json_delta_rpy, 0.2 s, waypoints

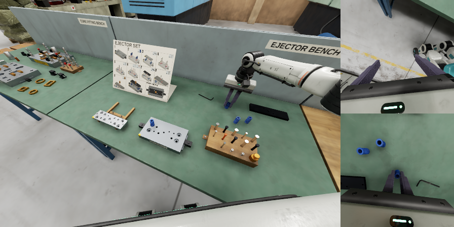R 583 -404 30, 1 0 -100, 57 82 0, 19. L 229 531 225, 0 0 -100, 0 -100 0, 128. Base. Head -7 49. Camera 148 -9 495, 65 -8 -75, -12 -99 0

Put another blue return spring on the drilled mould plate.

{"right": {"position": {"x": 0.0, "y": 0.1, "z": 0.2}, "grip": 0.00}, "base": {"forward": -0.2, "left": 0.1, "turn_left": 0.0}}
